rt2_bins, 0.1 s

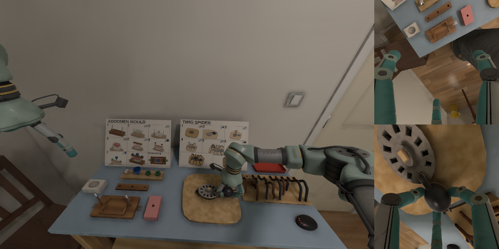R 480 -189 54, 0 -2 -100, 46 -89 1, 51, tips 0 -34 146, 29 16 147, -28 17 146. L 368 400 396, 0 0 -100, 0 -100 0, 142, tips 0 82 147, 71 -41 147, -71 -41 147. Base. Camera 116 2 630, 87 1 -50, 1 -100 0

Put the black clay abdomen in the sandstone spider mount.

0 128 128 128 127 128 128 190 128 126 128 130 129 128 126 129 128 128 128 128 128 128 128 0 128 128 128 128 128 128 128 128 128 128 128 128
